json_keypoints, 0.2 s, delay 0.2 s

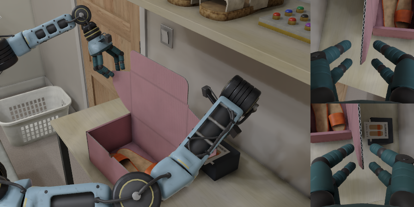R 630 -292 1170, 23 47 -85, 97 -14 19, 24, tips 19 -20 131, 19 20 131, -19 20 131, -19 -20 131. L 635 195 1170, 23 -47 -85, -97 -13 -19, 35, tips 19 25 131, 19 -26 131, -19 -26 131, -19 25 131. Base. Camera 34 -775 1741, 54 66 -53, 77 -63 0
{"right": {"points": [602.3, -347.6, 1272.7, 608.7, -288.5, 1166.2, 651.8, -294.8, 1174.5], "thumb": [18.6, -20.5, 131.1], "index": [18.6, 20.1, 131.3], "middle": [-18.6, 20.1, 131.3], "ring": [-18.6, -20.0, 131.3]}, "left": {"points": [607.7, 251.6, 1272.2, 608.1, 191.7, 1164.7, 661.4, 198.6, 1175.0], "thumb": [18.6, 25.2, 131.0], "index": [18.6, -25.7, 131.1], "middle": [-18.6, -26.3, 131.2], "ring": [-18.6, 25.0, 131.4]}, "base": [0.0, 0.0, 0.000]}

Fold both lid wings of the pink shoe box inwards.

{"right": {"points": [602.0, -340.5, 1260.3, 616.4, -282.4, 1155.3, 643.6, -286.3, 1160.6], "thumb": [18.6, -12.5, 131.3], "index": [18.6, 10.6, 131.3], "middle": [-18.6, 10.6, 131.3], "ring": [-18.6, -10.6, 131.3]}, "left": {"points": [608.7, 244.6, 1260.5, 616.3, 186.3, 1154.0, 655.0, 191.0, 1161.6], "thumb": [18.6, 17.0, 131.0], "index": [18.6, -17.8, 131.1], "middle": [-18.6, -18.4, 131.2], "ring": [-18.6, 15.7, 131.4]}}
